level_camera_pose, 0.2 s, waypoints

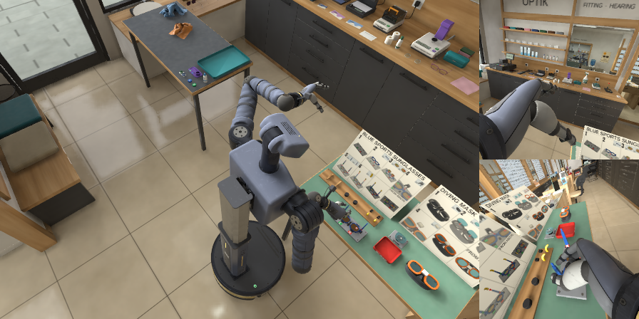R 573 1413 644, 69 58 44, 51 4 -86, 9, tips 15 30 124, 15 64 125, 7 43 72, -10 40 66, -22 39 58. L 396 969 985, 82 57 1, -24 36 -90, 96, tips 15 12 123, 21 -106 124, 4 -106 125, -13 -107 122, -28 -104 102. Base. Camera 2372, 1 83 55, 100 -1 0
R643853411569558544551504414009t500500500i500500500m500500500r500500500l500500500 L599742496582557501476536410096t500500500i500500500m500500500r500500500l500500500 B500500500

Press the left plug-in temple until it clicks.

R642843413569558544551504414009m499500501l500500501
